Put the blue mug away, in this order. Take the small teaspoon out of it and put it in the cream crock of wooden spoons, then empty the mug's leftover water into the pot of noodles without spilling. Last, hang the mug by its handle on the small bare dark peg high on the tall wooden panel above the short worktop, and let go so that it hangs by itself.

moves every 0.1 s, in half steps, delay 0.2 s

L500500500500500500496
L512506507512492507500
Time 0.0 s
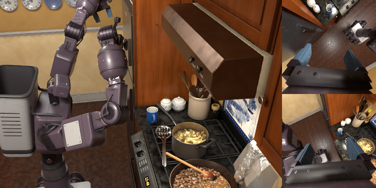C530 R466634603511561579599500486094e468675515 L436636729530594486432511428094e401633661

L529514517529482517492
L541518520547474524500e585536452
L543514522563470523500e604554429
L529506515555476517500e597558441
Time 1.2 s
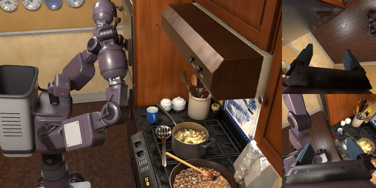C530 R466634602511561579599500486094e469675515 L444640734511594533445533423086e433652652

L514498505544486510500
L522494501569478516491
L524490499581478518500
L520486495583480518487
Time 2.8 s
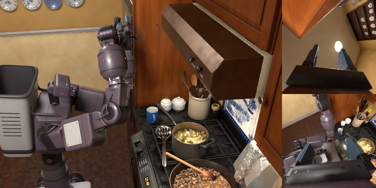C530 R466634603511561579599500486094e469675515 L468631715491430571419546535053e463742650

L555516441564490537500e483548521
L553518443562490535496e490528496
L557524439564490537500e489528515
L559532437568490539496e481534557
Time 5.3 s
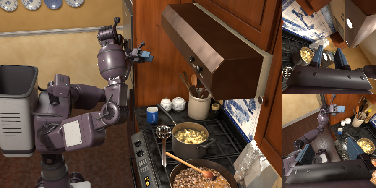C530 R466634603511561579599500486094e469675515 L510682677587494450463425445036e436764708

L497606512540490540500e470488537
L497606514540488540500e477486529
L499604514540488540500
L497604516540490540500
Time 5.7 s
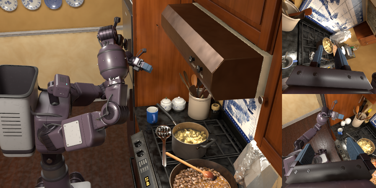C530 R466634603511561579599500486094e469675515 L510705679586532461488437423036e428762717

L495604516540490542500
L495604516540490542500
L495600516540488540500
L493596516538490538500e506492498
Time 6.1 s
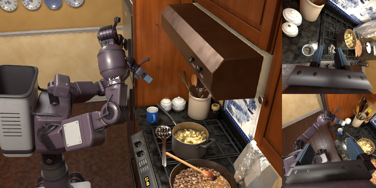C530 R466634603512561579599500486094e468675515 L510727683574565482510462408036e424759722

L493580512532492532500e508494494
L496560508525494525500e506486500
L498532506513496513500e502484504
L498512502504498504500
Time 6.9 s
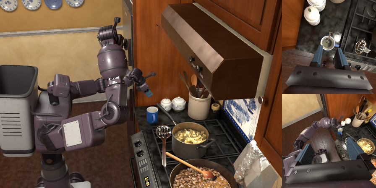C530 R466634603511561579599500486094e468675515 L508751687548587513526500403036e424754723

L514514503
L530530508498500498496
L546548510
L555556513498500496494
L557560513
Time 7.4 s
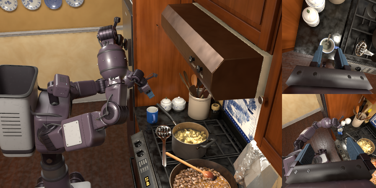C530 R466634603512561579599500486094e468675515 L512755688549586512526499403036e425755722

L553560513500500494500
L544554510
L534544508
L524532505
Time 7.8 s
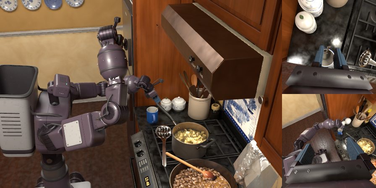C530 R466634603512561579599500486094e468675515 L524768690551585512526498403030e427760719

L514522503
L506512502
hold
hold
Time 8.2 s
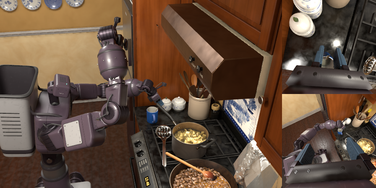C530 R466634603512561579599500486094e468675515 L528774692552585512526498403030e428762716

L500500498498498500492
hold
L500500500500500500500
hold
L500500500500500500492
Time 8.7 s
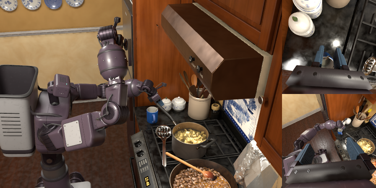C530 R466634603511561579599500486094e468675515 L528774691552585512527497404030e428762716

L500500500500500500492
L500500500500500500492
L500500500500500500494
L500500500500500500496
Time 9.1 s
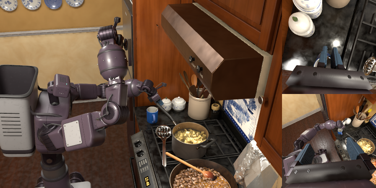C530 R466634603511561579599500486094e468675515 L528774692552585512527497404014e428762716

hold
hold
L500500500500500500497
hold
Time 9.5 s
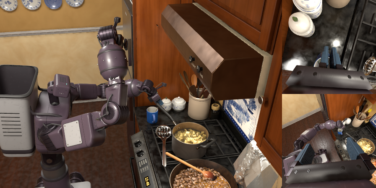C530 R466634603511561579599500486094e468675515 L528775692552585512526497404009e428762716

hold
L500478500
L500454500
L500430502
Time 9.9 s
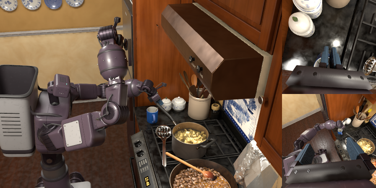C530 R466634603511561579599500486094e468675515 L528775692552585512526497404008e428762716

L498418502
L500408502
L502410500502498498500e522460495
L516418495507494486500
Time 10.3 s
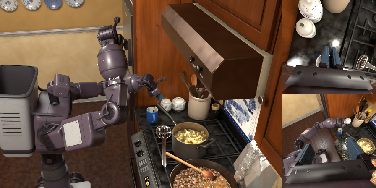C530 R466634603512561579599500486094e468675515 L528761692552585512526497404008e431756717

L533430486511488477500
L543448480515482471500
L545460480518480467500
L545466480520480465500
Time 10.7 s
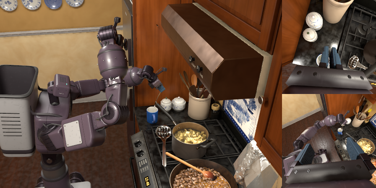C530 R466634603511561579599500486094e468675515 L532744691558579518531499405008e436748715

L547464480520482465500e523472483
L545464478518482465500e521452487
L543464480518482465500e521446487
L539466480518482467500e523450481
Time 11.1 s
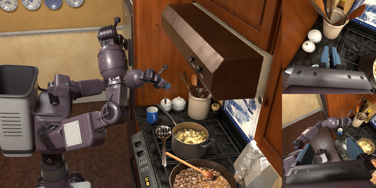C530 R466634603511561579599500486094e469675515 L541736686571560537544503410008e441745710

L539472482515484471500e523444479
L535474484513486475500e521426479
L527476487511488479500e515420481
L514482493509492484500e511442485
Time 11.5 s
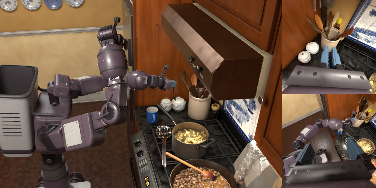C530 R466634603511561579599500486094e469675515 L550729682577536553556502417008e446733706

L506492498
hold
hold
hold
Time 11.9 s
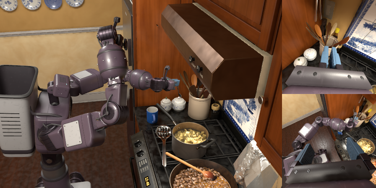C530 R466634602511561579599500486094e469675515 L554726681577524559561500421008e449721703

hold
L500500500
R504506502 L500500500
R504512500e506510498 L500498500e504504502
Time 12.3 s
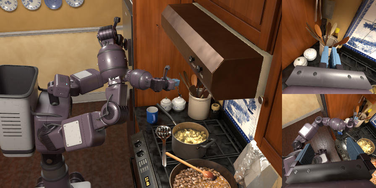C530 R466634602512561579599500486094e468675515 L554725681577524559561500421008e449721703

R504516500e508516498 L500496500e506508506
R506522500500500502500e512520501 L500498500e509512510
R508526502e516524503 Le511514513
R504530500e520530503 L498496500e513518513
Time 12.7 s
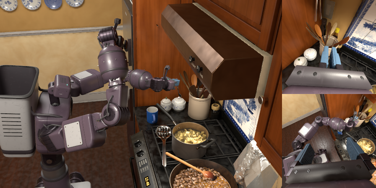C530 R466636603511561579599500486094e470677515 L554725681577524559561500421008e449722704

R502532498e522532503 L498492500500500498500e515520513
R502538498500500500500e526538503 L498494500e517524515
R504542500500500502500e530540506 L500498500e521528515
R506544502e532542508 Le523528517
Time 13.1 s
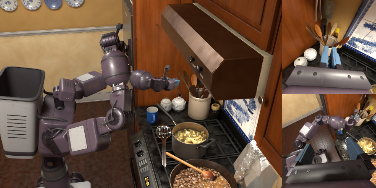C530 R468643603511561579599500486094e474683516 L554725681577524559561500421008e452726707

R502544502e534542510 Le525530517
R498542500e534542510 Le527532515
R498542498e534542510 Le527532513
R498542498e534540510 Le527532513
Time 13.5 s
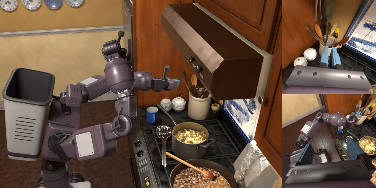C530 R469652603510561578599501486094e480692517 L554725681577524559561500421008e456733710

R498542500e533538514 Le529534512
R496540500e531536516 L500500500e529536512
R496534500e529534517 L500500502e530536510
R494530500e525530515 L500500500e528532507
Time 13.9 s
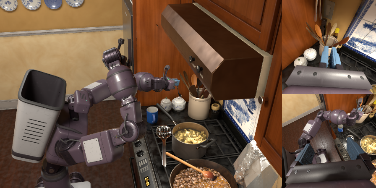C530 R469661603511561579599501486094e488701519 L554725680577524559561500421008e462740713

R494526500e519524513 L500500500e524526505
R492522498500500498500e515520511 L500502500e520522503
R492518498e512516509 Le514518501
R494512500e508510506 L502504502e510514501
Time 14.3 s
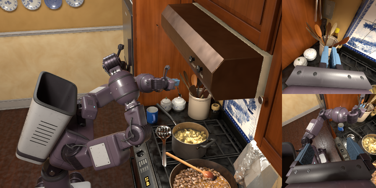C530 R468668603511561578599501486094e493707522 L554725681577524559561500421008e468747715

R494506500e504506502 Le508510500
R496504500500500498500
R500502500
hold
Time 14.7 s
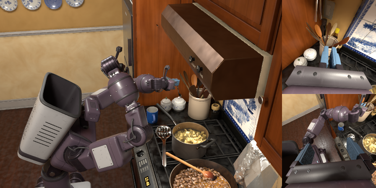C530 R466670603511561579599500486094e495709524 L554725681577524559561500421008e470750716

hold
hold
L519508511504500500500e496492502
L537506524506500496500e492480504
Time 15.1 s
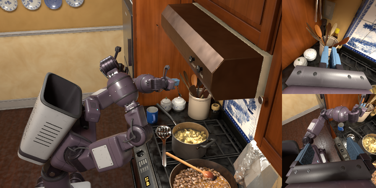C530 R465670603512560579599499486094e494709524 L554725681577523559561500421008e470750716

L556504537508502494500e490472503
L570506544508506494500e496484502
L578508548504512498500e502498498
L578508546500516500500e506508496
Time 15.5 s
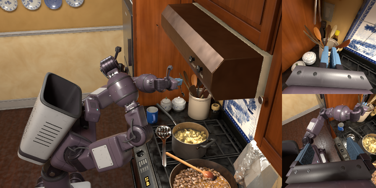C530 R465670603512561579599499486094e494709524 L561726685578520560561502420008e469746716

L570502542496518504500
L566506539492518508500
L564512537489518511500
L560516535487520515500
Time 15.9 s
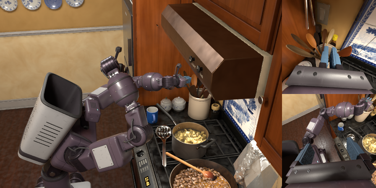C530 R466671603512561579599499486094e494709524 L577727695583520552553503415008e470747715

L552516533485518519500
L547518530485516521500
L541524526485512523500
L535530524485510525500
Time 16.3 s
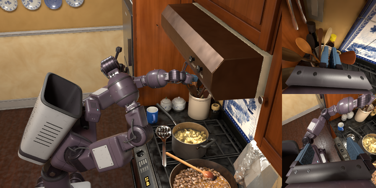C530 R466671603512561579599499486094e494709524 L589730703586533539541499409008e474747711

L527532519487506527500
L519530517487502527500
L511526513489500523500
L508522508491500518514
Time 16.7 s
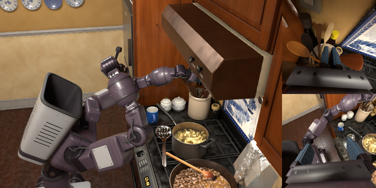C530 R466671603512561579599499486094e494709524 L597736708580552528535496407008e479744701

L504514504
hold
L498500502500500500500
hold
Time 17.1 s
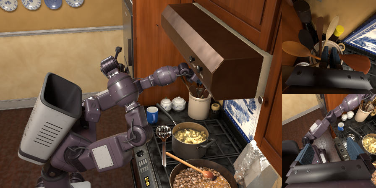C530 R466671603512561579599499486094e494709524 L599740710573564524536495407008e484741690

hold
L502502498
hold
hold
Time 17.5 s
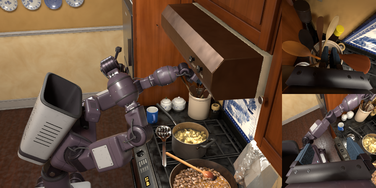C530 R466671603512561579599499486094e494709524 L598740710573564524536495407015e484741690

hold
hold
L496488498504500492500
L492476494507500484500
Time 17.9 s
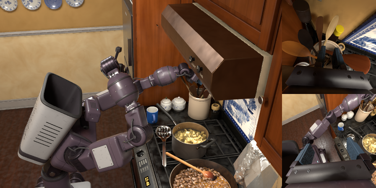C530 R466671603512561579599499486094e494709524 L598741710573564524536495407022e484741690

L485464489511500477500
L479460483515498471500
L469462474518494469500
L459470470518490469500
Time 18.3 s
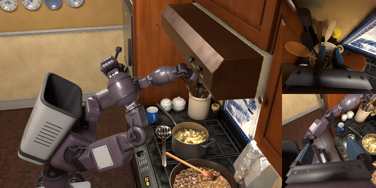C530 R466671603512561579599499486094e494709524 L597736709579555528535496407022e480743699

L448474463517486471500
L438480461515482475500
L430482456515478481500
L422488452513476485500e483492517
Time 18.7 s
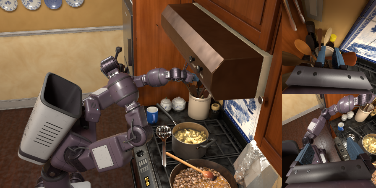C530 R466671603512561579599499486094e495709524 L588729703586531539541500409022e473746712

L416494450508478490500e487488511
L412496450502480498500e490488507
L409498447494486506500e492488506
L406502449489494511511e485488511
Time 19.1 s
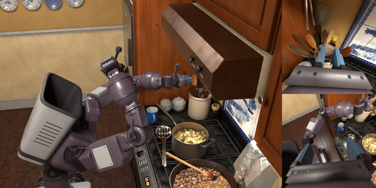C530 R466671603512561579599499486094e494709524 L572726692582517554555502416022e468745716

L411520471491514514500e460498540
L420536498493532516522
L427548518495542516500
L433550521497544516521
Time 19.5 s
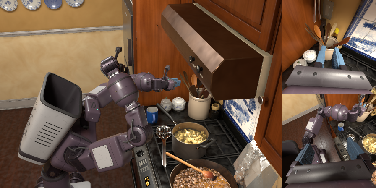C530 R466671602512560579599499486094e494709524 L553727682580524555556501417022e464743721

L431548519499546514500
L431546519499546514511
L429548518497546514500
L431550519497548514511
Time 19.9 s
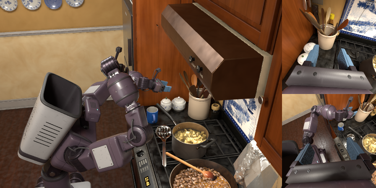C530 R466671602512561579599499486094e494709523 L538738686590533527528504404056e443746737

L429548518497548514500
L427548518497546514510
L429548518499544514500
L435550517499542512506
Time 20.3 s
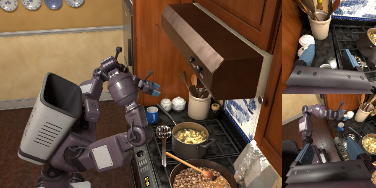C530 R466671603512561579599499486094e494709523 L523748689591542496494504400078e415743746

L445558517497538510500e420480492
L453572516499534510500e444494495
L465580512502528508500e470500496
L478584509502522506500
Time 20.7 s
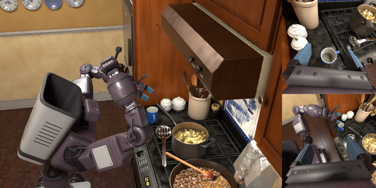C530 R466671603512561579599499486094e494709523 L508759692581549470465501406094e394737745

L486578507502516504500
L492562506502512504500
L496538504
L498516502
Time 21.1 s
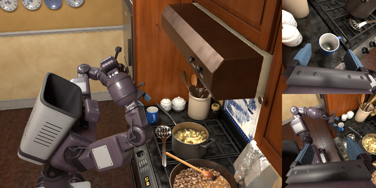C530 R466671603512561579599499486094e494709524 L503776694573553457449500414094e390737745

L498502500
hold
hold
hold
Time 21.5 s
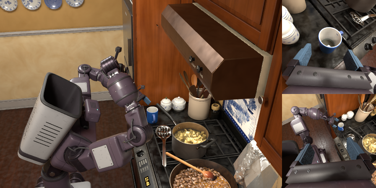C530 R466671603512561579599499486094e494709524 L502781694571554456447500415094e390738745

Le500508502
hold
L502500500500502500500e500512504
Le502514504
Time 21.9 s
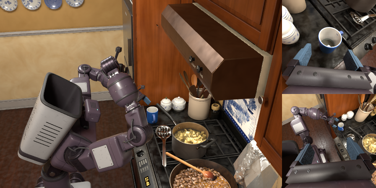C530 R466671603512561579599499486094e494709524 L502781695571555456447500415094e390738745

hold
Le498512504
L498500500
hold
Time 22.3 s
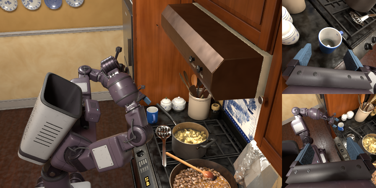C530 R466671603512561579599499486094e494709524 L502781695571555455446500416094e390741746

Le500510502
hold
L502502498500500498500
L506516496496498494500e504508502
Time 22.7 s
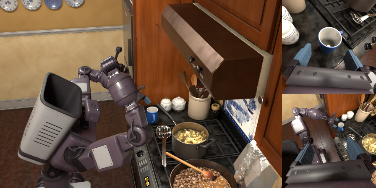C530 R466671603512561579599499486094e494709523 L502782695571555455447500416094e390743746

L514528491491498486500
L521538487487498479500
L525544483487498477500
L529538481489498481500
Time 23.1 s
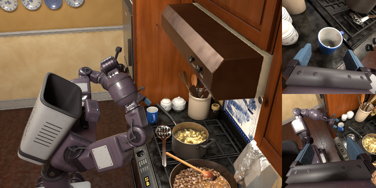C530 R466671603512561579599499486094e495709524 L504784694574549454447500415094e391744747

L531528482491498488500
L531518482494500492500
L529512481496500494500
L525508485498500496500
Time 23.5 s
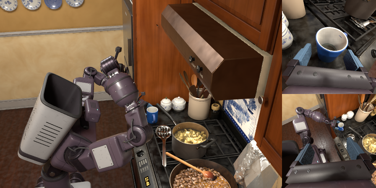C530 R466671603512561579599499486094e494709524 L510792690580535452448500414094e400744747

L517506489498500498500
L508502494
hold
hold
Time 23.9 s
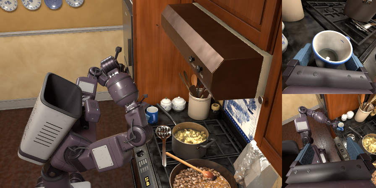C530 R466671603512561579599499486094e494709524 L515794687581532451448500414094e408744747

L500500500500500500460
L500502500500500500460
L500500500500500500460
hold
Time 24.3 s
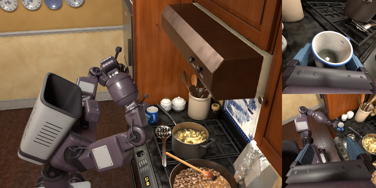C530 R466671603512561579599499486094e494709524 L515794686581531451448500414094e408744747

hold
L500500500500500500460
L500500500500500500490
L500500500500500500490
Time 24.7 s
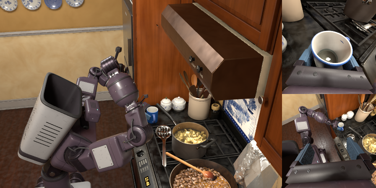C530 R466671603512561579599499486094e494709524 L515794686581531451448500414077e408744747

L500500500500500500490
hold
hold
hold
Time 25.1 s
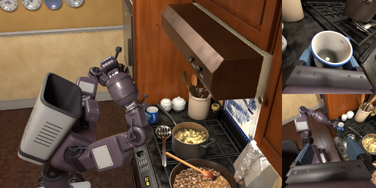C530 R466671603512561579599499486094e494709524 L515794686581531451448500415077e408744747

hold
hold
R498498500 L500496500
R490486497e490486497 L498482500500500498500e494490500
